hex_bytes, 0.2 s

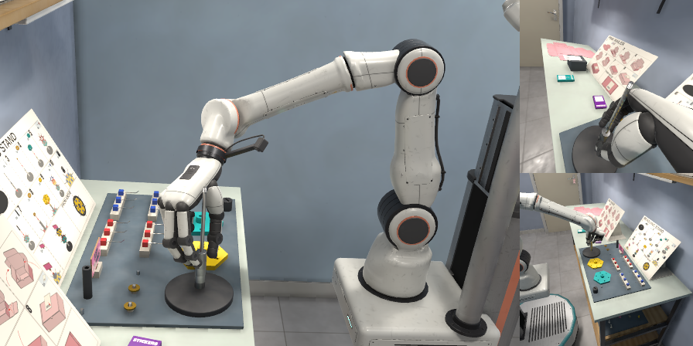R -64 610 969, 22 95 -24, -69 -3 -72, 29, tips 21 41 176, 34 92 178, 8 91 178, -14 57 94, -31 56 84. Base. Camera 721, 4 40 92, 100 -9 0

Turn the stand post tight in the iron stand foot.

7EF80E80393F804484C87800800800800800800800800800800800800800800800800800800
